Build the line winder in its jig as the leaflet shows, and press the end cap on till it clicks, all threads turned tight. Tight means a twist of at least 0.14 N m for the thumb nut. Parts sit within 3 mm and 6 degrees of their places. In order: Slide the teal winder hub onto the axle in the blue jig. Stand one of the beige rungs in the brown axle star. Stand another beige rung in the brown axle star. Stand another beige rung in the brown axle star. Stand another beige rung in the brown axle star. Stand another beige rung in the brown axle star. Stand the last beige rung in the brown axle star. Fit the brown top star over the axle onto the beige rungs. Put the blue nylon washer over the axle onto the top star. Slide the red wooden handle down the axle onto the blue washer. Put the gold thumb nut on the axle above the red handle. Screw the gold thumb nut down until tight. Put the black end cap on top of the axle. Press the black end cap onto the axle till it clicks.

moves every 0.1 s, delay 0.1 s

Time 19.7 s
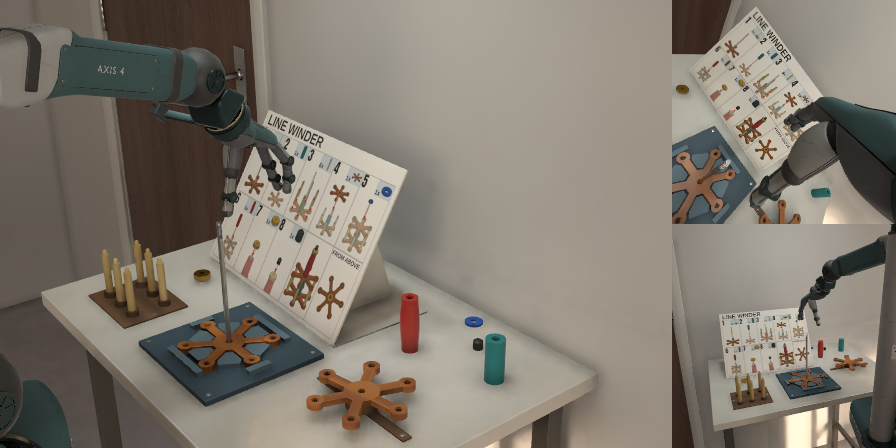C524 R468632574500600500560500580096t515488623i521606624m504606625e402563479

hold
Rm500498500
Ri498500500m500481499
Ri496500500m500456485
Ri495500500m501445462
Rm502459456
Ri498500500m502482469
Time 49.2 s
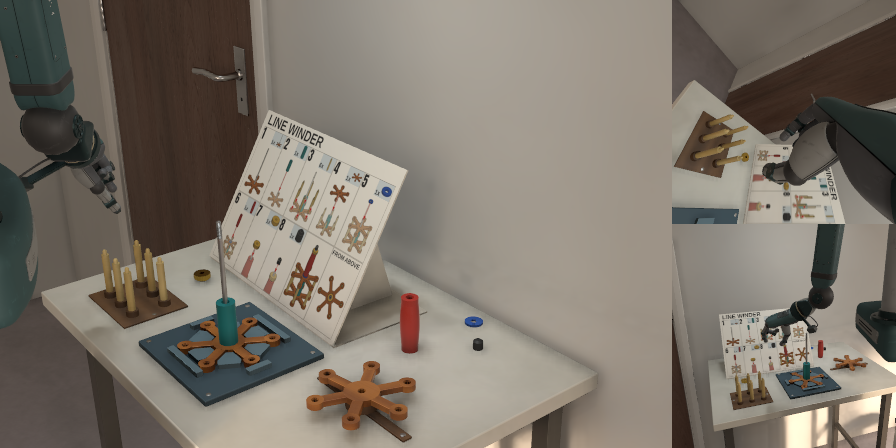C524 R408639592534588532467479592025t515519624i515575626m506544574e400511532

R473525501499484488500
R478531503499485488500
R484538505499486487500
R495545510499488486500
R506547514500491486500
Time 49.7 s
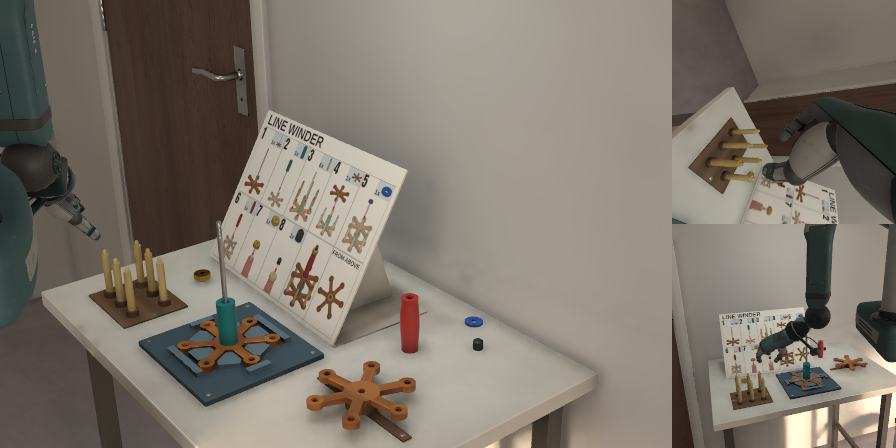C524 R398654594544580541440491580025t515519624i515575626m506544574e394527544

R512538514500494489500
R512526511500497493500
R507513506500499497500
hold
hold
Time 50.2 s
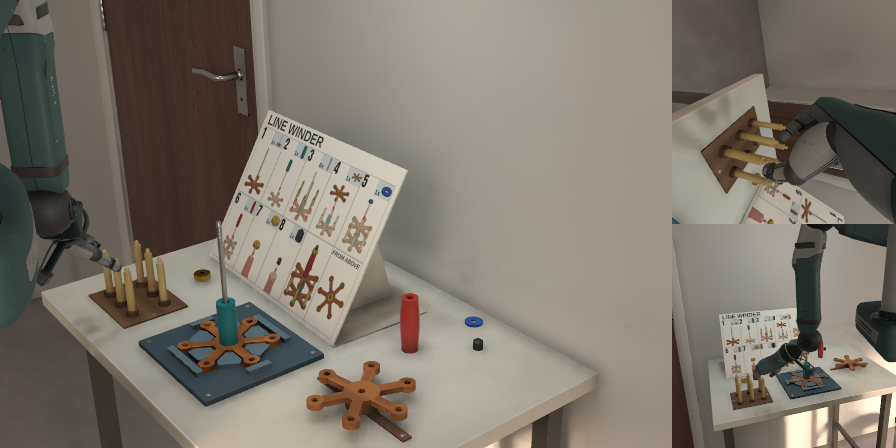C524 R402669600551573545434500575025t515519624i515575626m506544574e396540550

R500499499500500500500
R501501500t500505500i500494500
R508510506500502500500
R516520511500503500500t500505500i500494500
R517521511500503500500t500504500i500494500
R512516509500502500500t500504500i500494500
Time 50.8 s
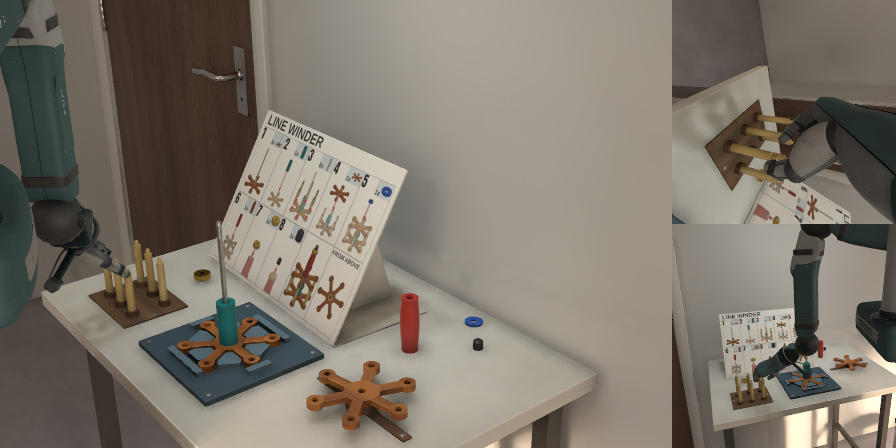C524 R407675603553573543436500577016t516524624i515568626m506544574e399546552

R506508505t499504500i500494500
Rt499504500i500493500
R501500500500500500500t500504500i501494500
R500499499t500505500i501493500
Rt500505500i501493500
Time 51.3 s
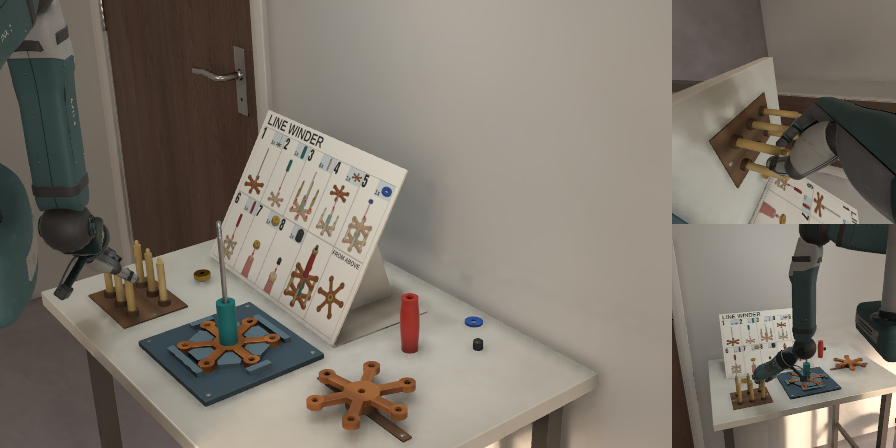C524 R409677604553573543437500578006t515530624i516558626m506544574e400548553

Rt500505500i501493500
Rt500501500i500496499
Rt501505498i501493497m500500499
Rt501510497i501491496m500500497
Rt501515495i501492496
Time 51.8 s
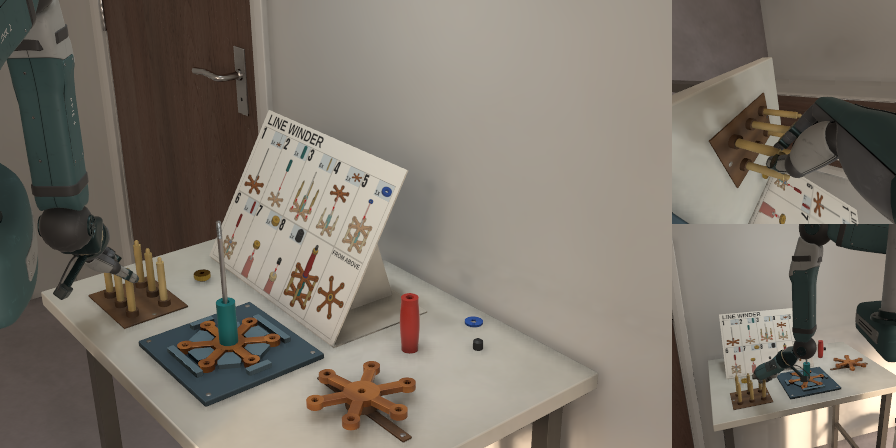C524 R408677604553573543437500578003t515530625i517552626m506544572e400548553

R500499500t501515496i501494497m500500497
R500491500t501513496i501494497m500500497
R501482500i501494497m500500497
R507477498500502500500
R515478495500504500500i501494497m500500497
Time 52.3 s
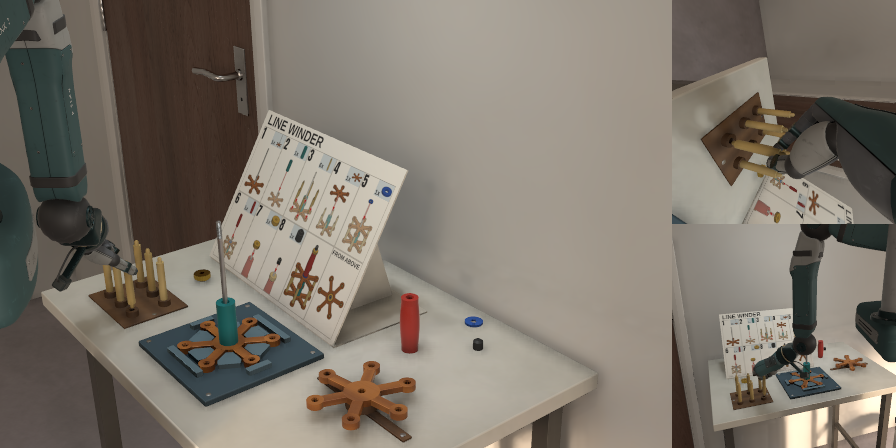C524 R410670604554573542438500579003t515530625i517552626m506544568e401542551

R530482490500507500500
R544487486500510500500
R553492483500512500500i501494497m500500497
R557495482500513500500
R557499481500513500500
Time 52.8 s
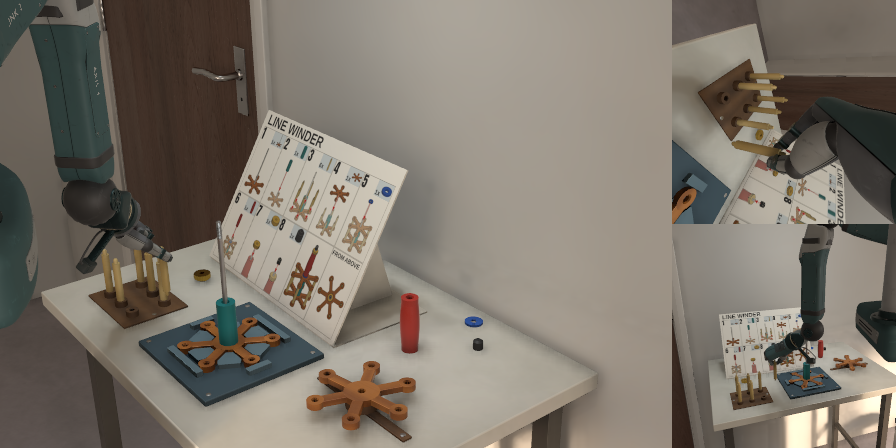C524 R431665597560573533452500588003t515530625i517552626m506544565e414536547

R557501481500513500500i501494497m500501498
R556505482500512499500
R552509483500511499500
R539514487500509500500
R525515492500506500500
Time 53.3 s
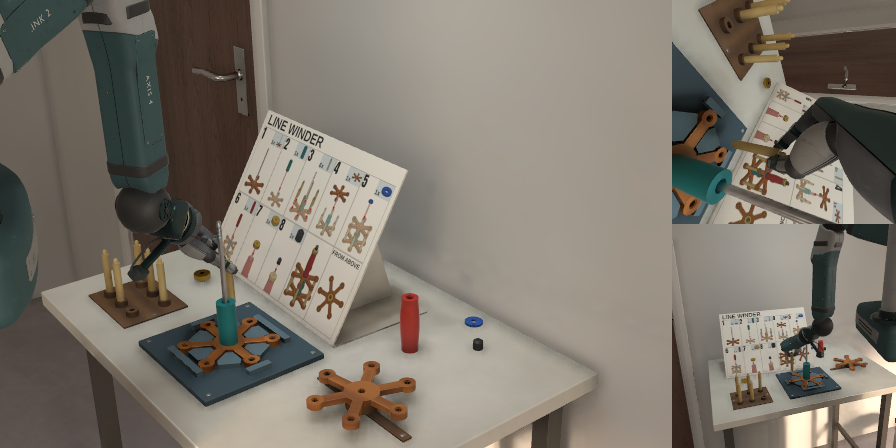C524 R458670589565573519472500596003t515530625i517552626m506545563e429540543

R512510495
hold
R501500499
hold
R500501500
R500503502
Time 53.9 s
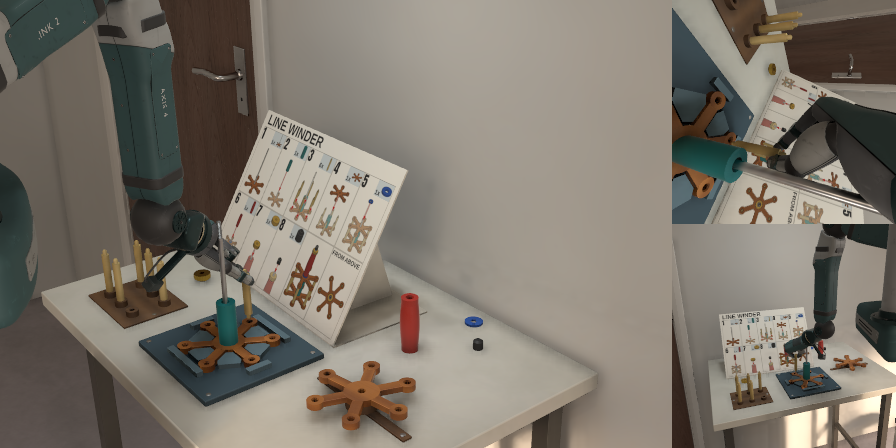C524 R460671589566573518473500596003t515530625i517552626m506545563e431542543

R500505504
R500506505
R499507503t503513496i501495497
R499508501
R499508500
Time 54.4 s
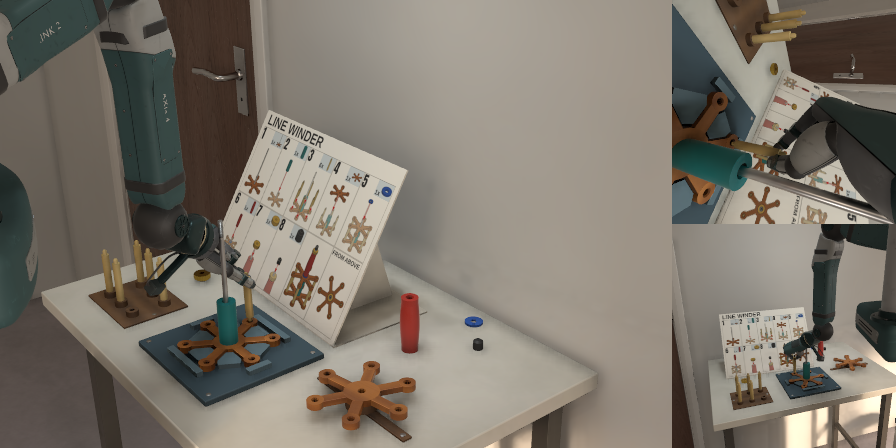C524 R460674590566573519473500596003t515530624i517552626m506545563e432546544

R499505501
hold
hold
Rt501510498i501496498
Rt500503500i500499500
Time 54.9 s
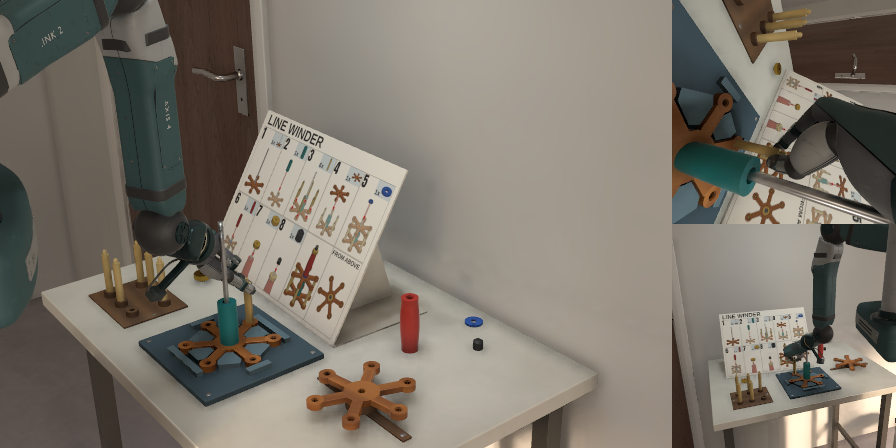C524 R460676590566573519473500596003t516530624i517552626m506545563e432547544

Rt500499500i500501500
Rt500497500i499503501
Rt500495499i499505501
Rt501489499i498521500m500499505
Rt500492499i498520500m500499506
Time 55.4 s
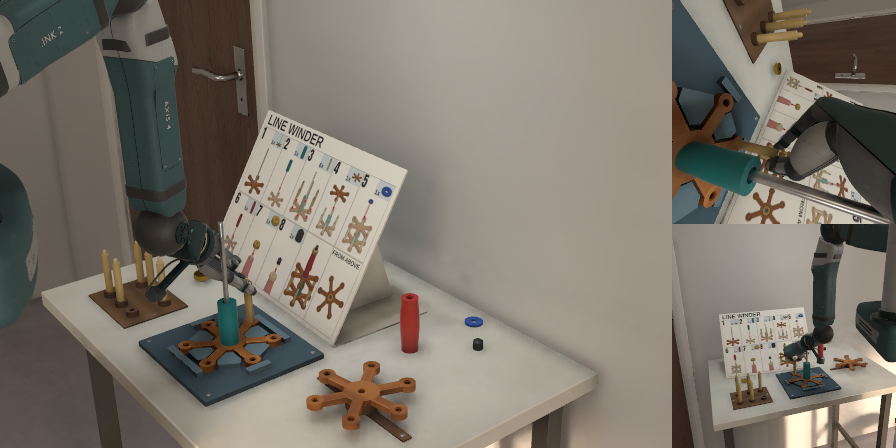C524 R460676590566573519473500596009t515525624i516555626m506545563e432547544

Rt500499500i499511498m500499508
Rt500506501i500501499m500500504
Rt500507500m500501503
Rm500500502
Rm500500502
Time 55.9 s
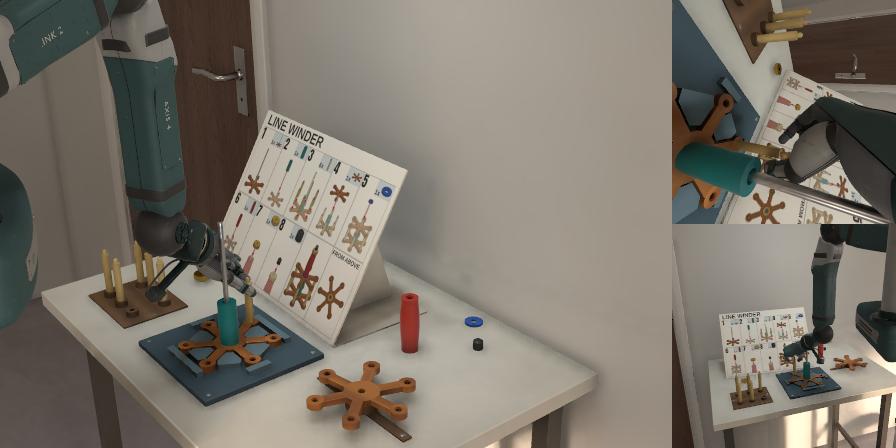C524 R460676590566573519473500596016t516525624i515568626m506544571e432547544

R498499500m500500502
R493493499500499500500m500500502
R487487498500498500500
R481483499500496500500
R476482502499495501500
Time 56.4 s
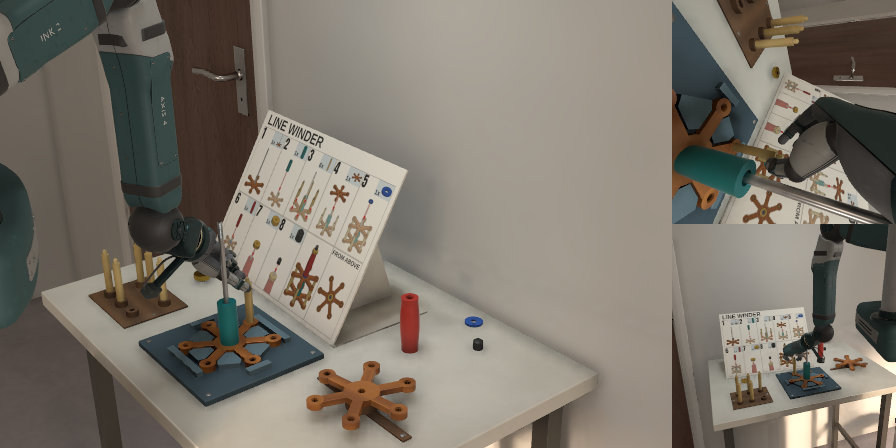C524 R456672589565573520471500596014t516526624i515568626m507543574e429542544

R467484513499493502500
R458487523499491503500
R453491530499490503500
R453493533499491504500
R453495535499491504500
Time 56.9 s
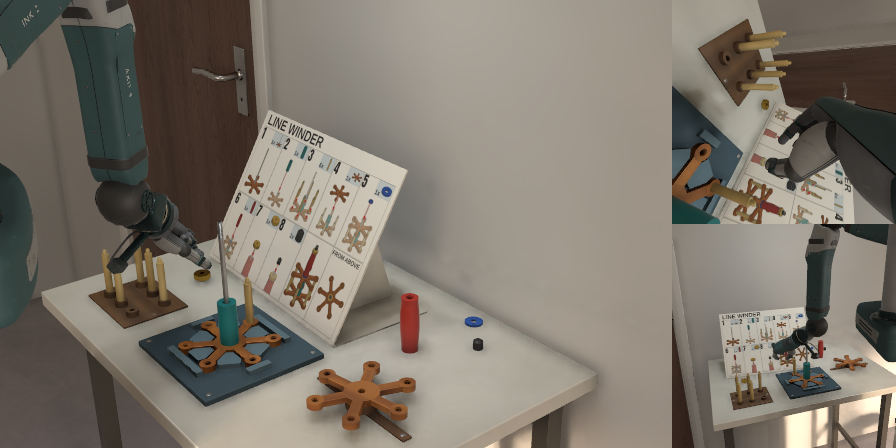C524 R437666598559576527458500591014t516526624i515568626m507543574e415536546

R453496537499491504500
R453498537498492504500
R453500538498492504500
R455502538498493503500
R459505538499494503500
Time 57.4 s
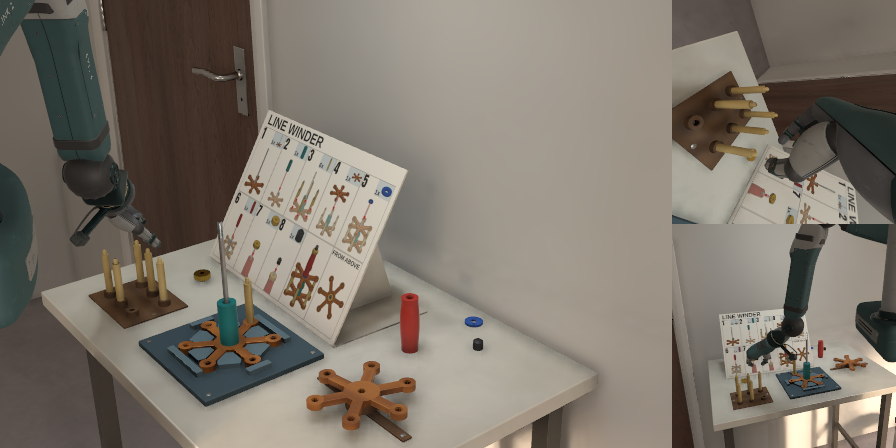C524 R413665617550580533445500584014t516526624i515568626m507543574e402537549

R471509530499496502500
R484511521
R493507511500499501500
hold
hold
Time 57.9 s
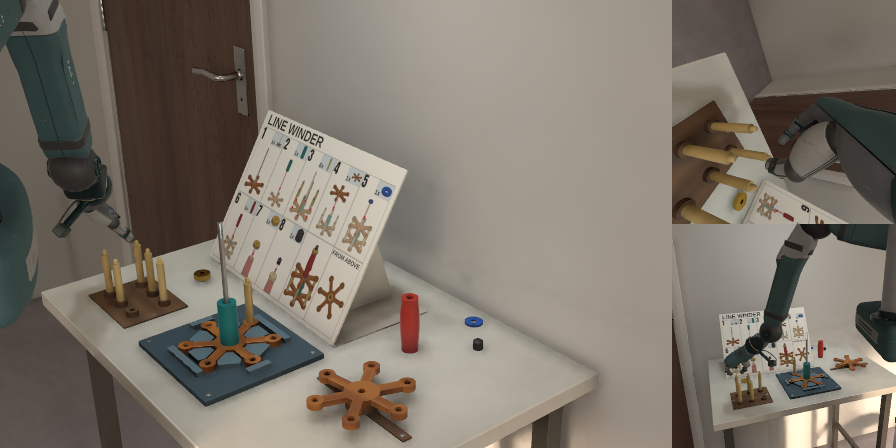C524 R403669628546582534441500581014t516526624i515568626m507543574e397544552

hold
R503505501
R506511503500501500500
R509515505
R509515506500502500500
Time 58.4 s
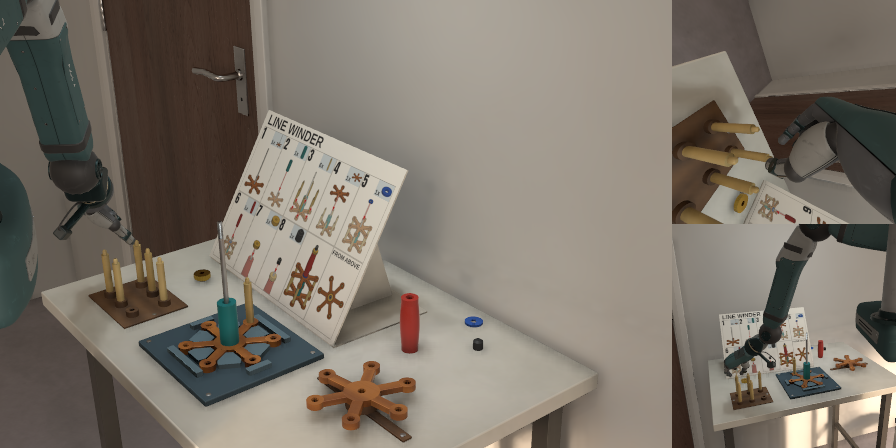C524 R405672630547582533442500581014t516526624i515568626m507543574e398547553

R508514505
R507511504
R504506502
R502502501
hold
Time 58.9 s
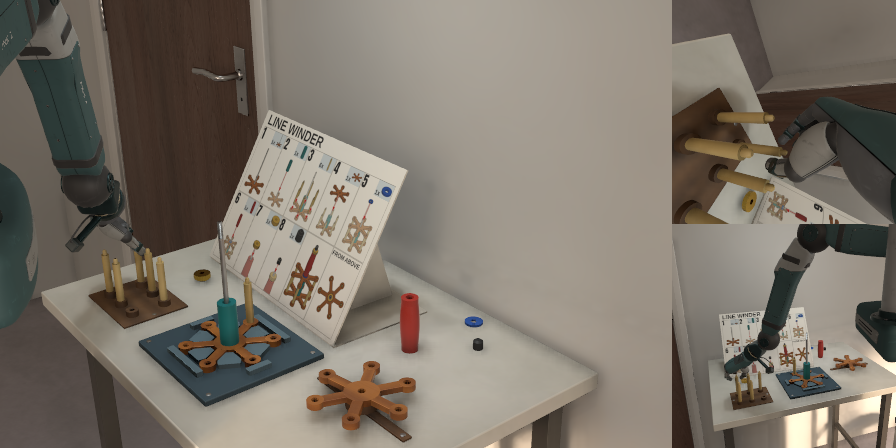C524 R407677631547582532443500582014t516526624i515568626m507543574e400552554

hold
R500500499t499503501i500494500
hold
Rt500504500i501494499
Rt500505500i501493500
Rt500505500
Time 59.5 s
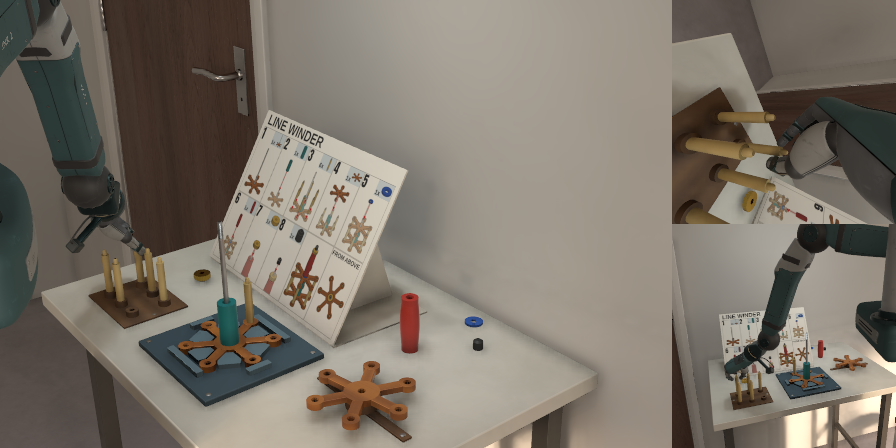C524 R407677631547582532443500582007t515530624i516561625m507543574e400552554

Rt500505500i500495500
Rt500505500i501494500
Rt501503499i501495499
Rt501507498i502492497m500500498
Rt501511496i502489495m500500497
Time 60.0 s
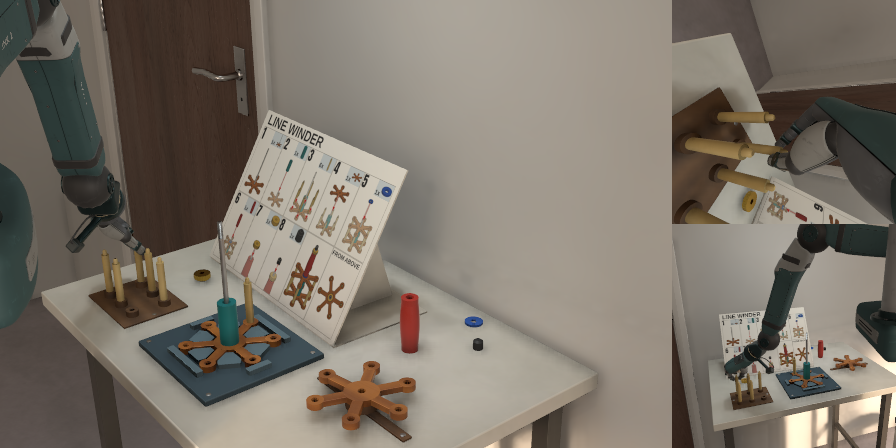C524 R407677631547582532443500582002t515533625i516557626m507543574e400552554

Rm500500497
Rt501512496i501489496m500500497
Rm500500497
Rt501511497m500500497
hold
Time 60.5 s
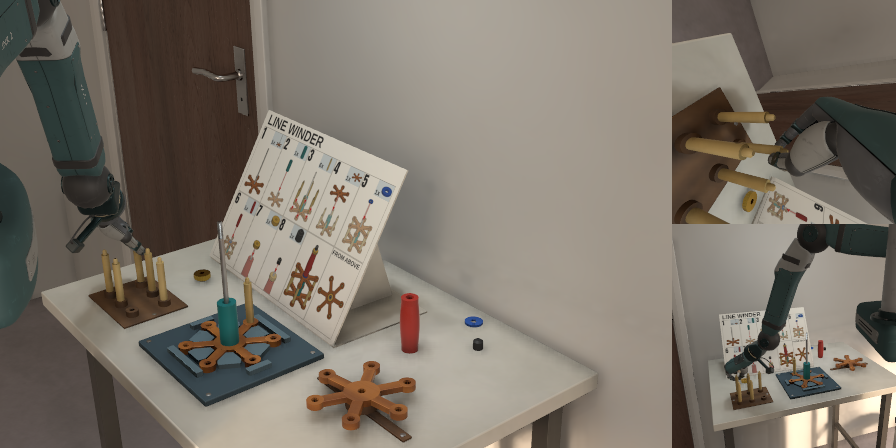C524 R407677631547582532443500582001t515535624i516557626m507544569e400552554

R500498500i502488496m500500497
R500491500
R502483500500501500500
R509476500500502500500m500500497
R519473499500504500500
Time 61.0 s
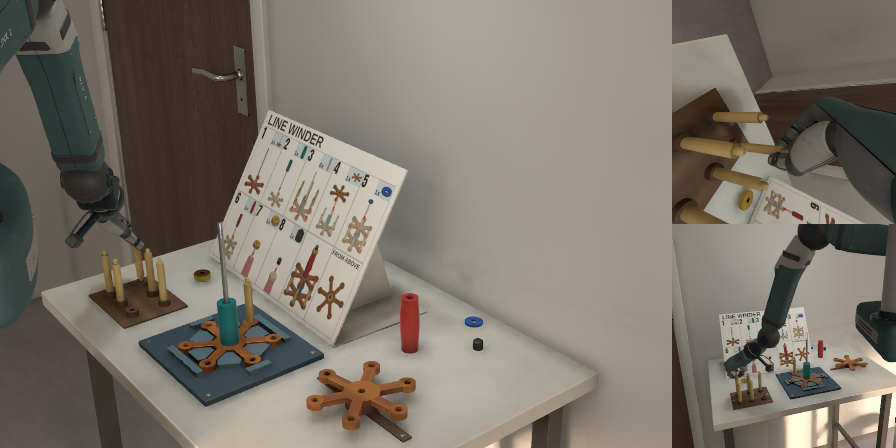C524 R409671631548582532444500583001t515534624i516556626m507544565e400547553

R531475493500506500500
R539480483500507500500m500501499
R540486472500508500500
R537491463500508500500
R532496455500508500500
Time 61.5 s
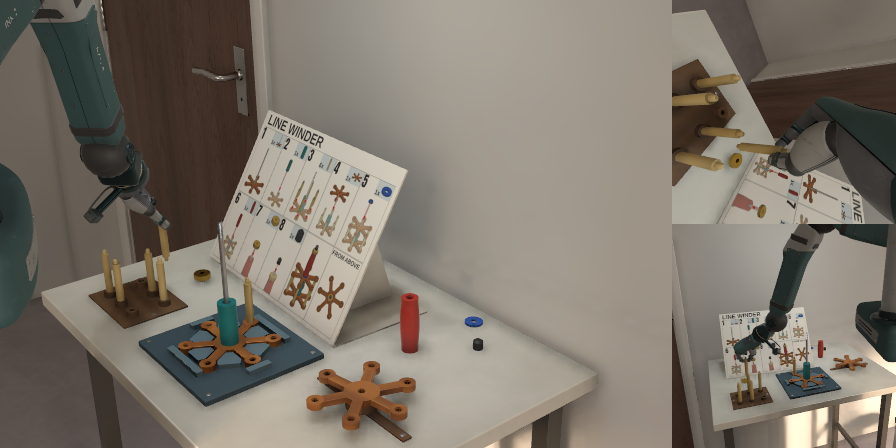C524 R424663624550582527453500588001t515534624i516556626m507545563e409536548

R527499451500507500500
R522503449500506500500
R519507449499506500500
R519513451499507500500
R519518456500507500500
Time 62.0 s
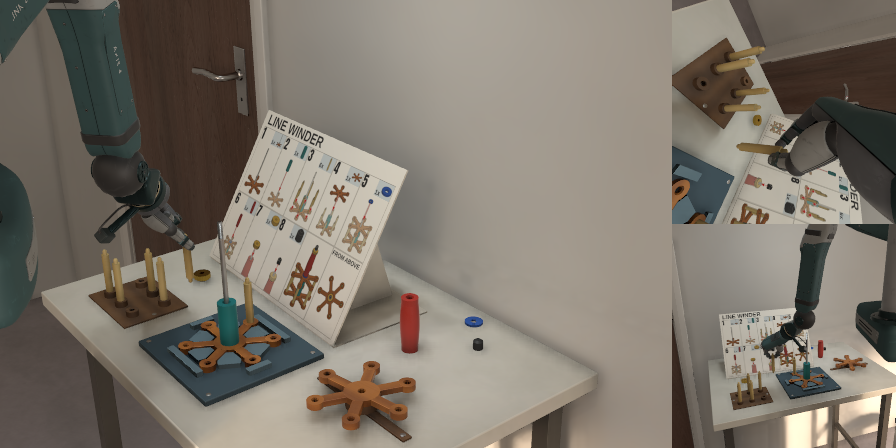C524 R437664597553582520465500594001t515534624i516556626m507545563e418532544

R516521467500505500500
R512518480500504499500
R508511491
hold
hold
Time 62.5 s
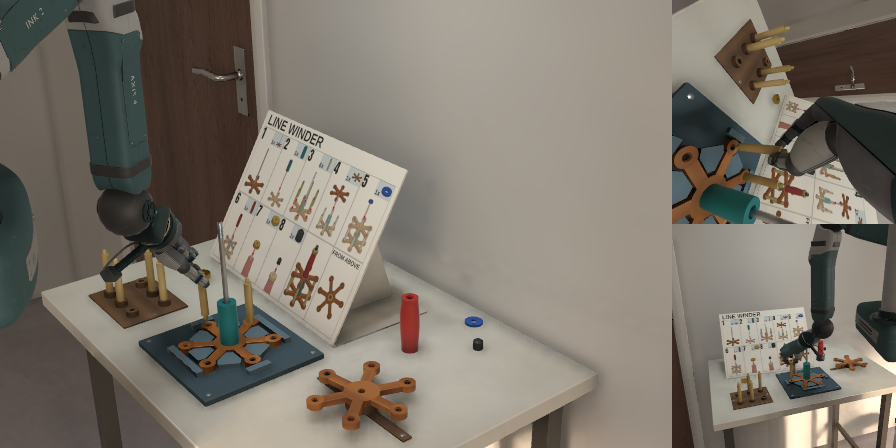C524 R443672587555582517471500596001t515534624i516556626m507545563e423538545

hold
R501504500
R501509500
R501511500
R501510500
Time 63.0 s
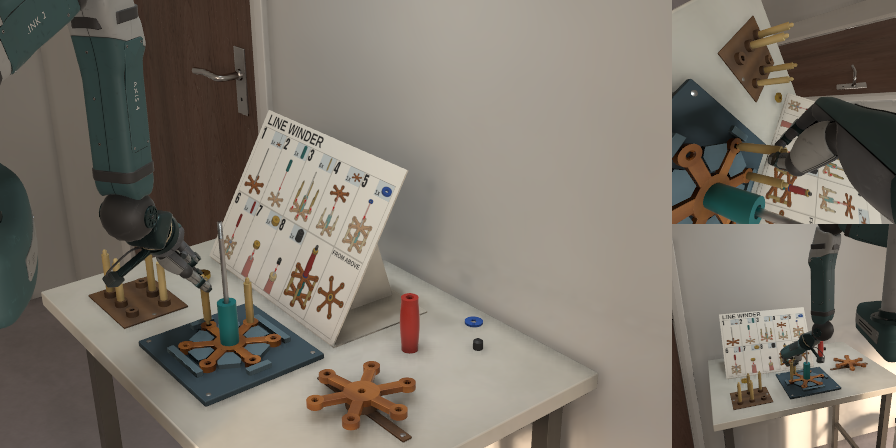C524 R443674587555582517471500596001t515534624i516556626m507545563e424541546

R500506500
hold
hold
R500500500
Rt501509497i502491497
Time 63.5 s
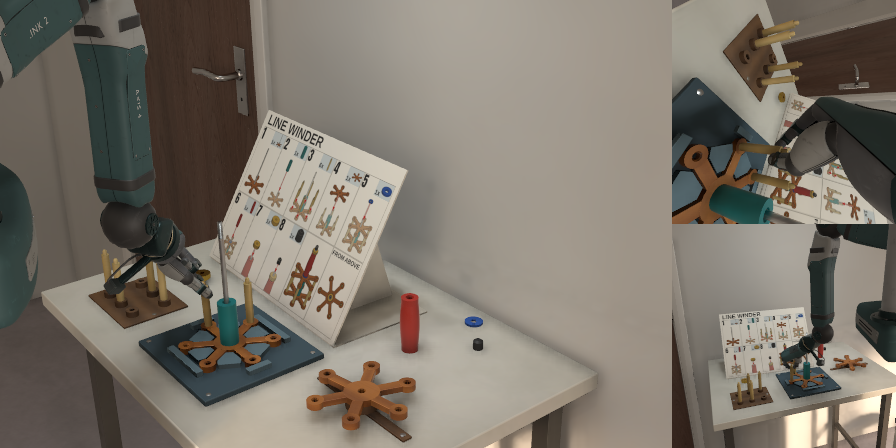C524 R443676587555582517471500596001t515534624i516556626m507545563e424543546

Rt500503499i500497499
Rt500499500i500501500
Rt500497500i499503500
Rt500495500i499505500
Rt500485500i499517499m500498503
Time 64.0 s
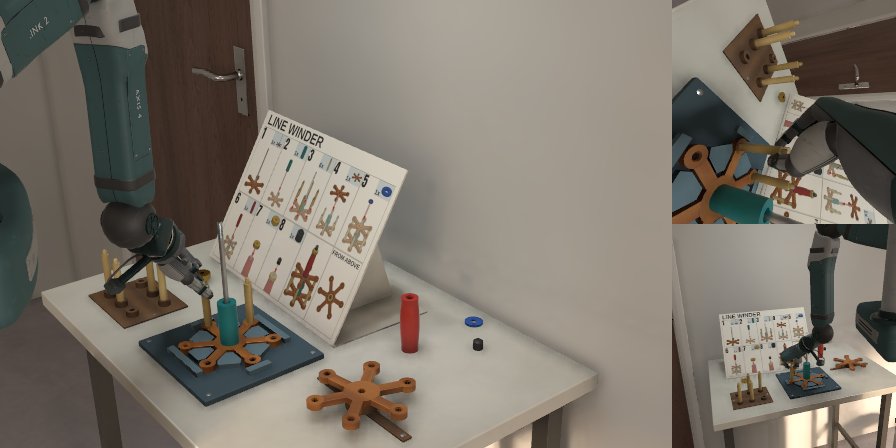C524 R443676587555582517471500596006t515531624i516559626m507545563e424543546

Rt500489500i499514500m500498505
Rt500493500m500499507
Rt500499500i500502500m500500506
Rm499501506
hold
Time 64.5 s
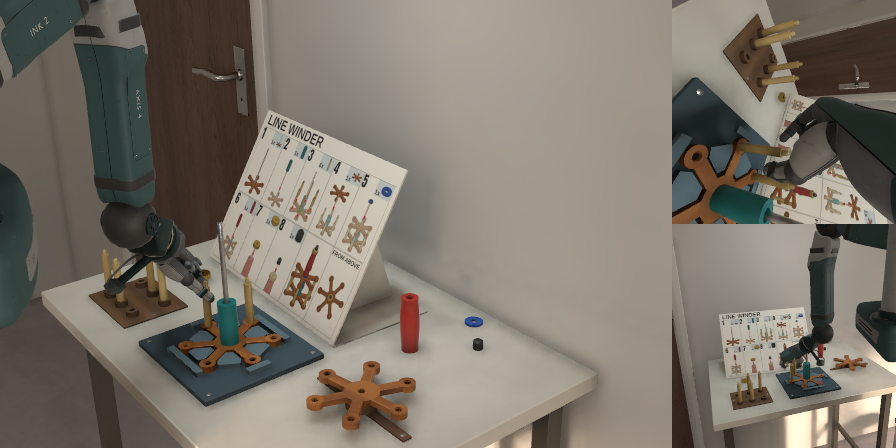C524 R443676587555582517471500596023t515520625i515573625m506543573e424543546

hold
R499499499m500500501
R495493498500499500500
R491486498500499501500
R489482499501501504500
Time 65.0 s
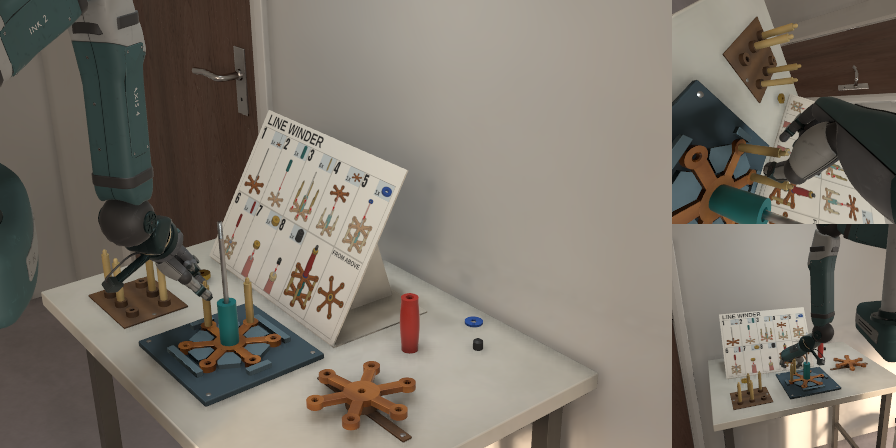C524 R441672586554582517470499596023t515521625i515573625m506543574e423540546

R489483501502504507500
R491488504504508510500
R493492507505511513500
R494494510505512514500
R495495510505512514500
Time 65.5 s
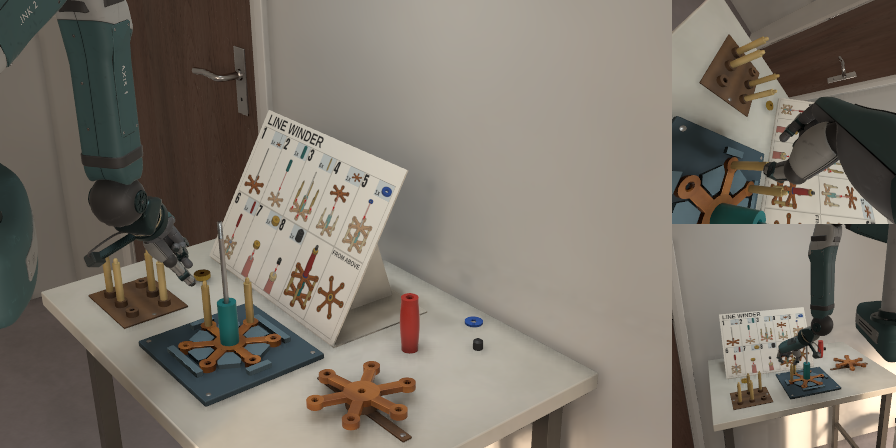C524 R437668589541590516485490598023t515521625i515573625m506543574e420534544

R496497509505512514500
R496498509505512514500
R497498509505512514500
R497498509505512514500
R497498508506513514500
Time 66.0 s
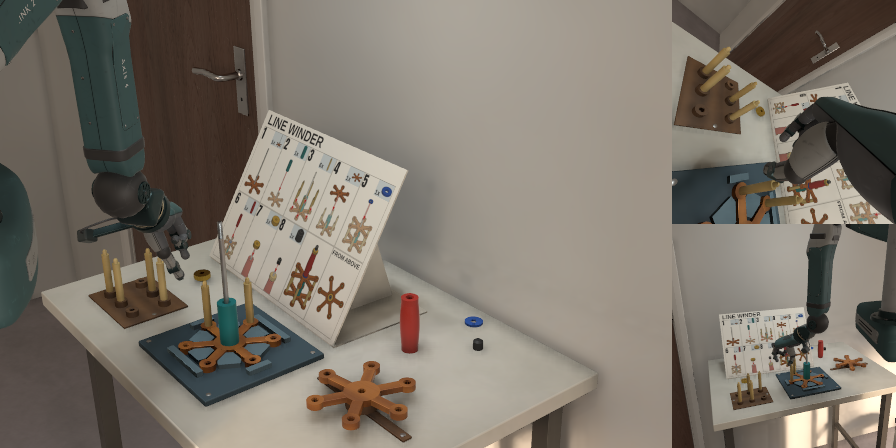C524 R434667593521596516511481598023t515521625i515573625m506543574e419533544

R497499508505513514500
R498499508505512514500
R498499508505512513500
R497499507505512513500
R497500507505512514500
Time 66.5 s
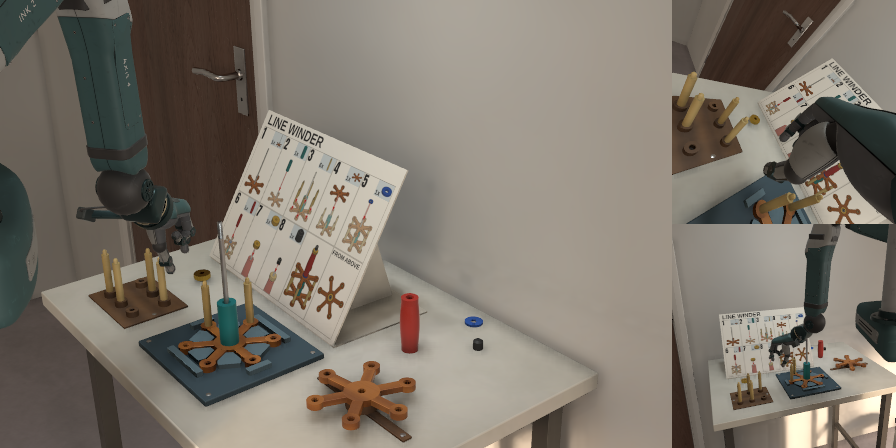C524 R432666598501598522537479591023t515521625i515573625m506543574e419534544

R497500507505512514500
R498500508505512514500
R498500508505512514500
R497501508505512514500
R497502508505512514500
